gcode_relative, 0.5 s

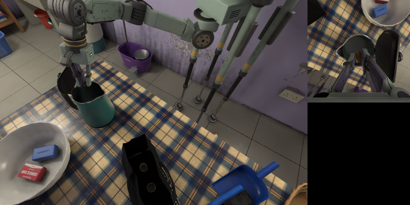R 848 87 252, 21 7 -98, 81 -57 13, 17. Camera 777 558 675, -24 -51 -82, -90 43 0

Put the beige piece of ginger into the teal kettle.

G91 G1 X18.6 Y7.2 Z-86.6 A1.1 B-0.2 C0.5 S10.7
